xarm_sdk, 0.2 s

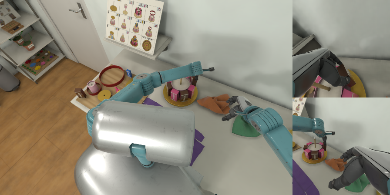R 480 -79 293, -10 42 -90, 97 23 0, 81, tips 15 -2 124, 21 95 126, 4 95 125. L 687 198 149, 17 -13 -98, -62 -79 0, 27, tips 15 -17 124, 15 -73 125, 6 -45 63. Base. Camera 12 -109 990, 35 44 -83, 65 -75 -12
right.set_servo_cartesian([480.2, -79.5, 292.5, -179.9, -25.2, 103.0])
right.set_gripper_position(721)
right.move_thumb(15.1, -1.5, 123.9)
right.move_index(20.8, 94.9, 125.6)
right.move_middle(3.8, 94.8, 125.1)
left.set_servo_cartesian([686.7, 198.4, 148.6, -179.9, -12.7, -38.1])
left.set_gripper_position(236)
left.move_thumb(14.7, -17.2, 124.3)
left.move_index(15.2, -73.2, 125.1)
left.move_middle(6.5, -44.5, 63.0)
base.move(0.0, 0.0, 0.0)

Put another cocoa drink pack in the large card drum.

right.set_servo_cartesian([480.0, -79.3, 292.8, -180.0, -25.3, 103.0])
right.set_gripper_position(725)
right.move_thumb(14.7, -1.6, 123.8)
right.move_middle(3.8, 94.7, 125.1)
left.set_servo_cartesian([685.8, 198.6, 113.6, -179.9, -12.7, -38.1])
left.set_gripper_position(100)
left.move_thumb(16.2, -38.2, 120.2)
left.move_index(17.5, -53.6, 120.3)
left.move_middle(6.5, -44.6, 63.0)
base.move(-0.1, 0.2, 0.0)
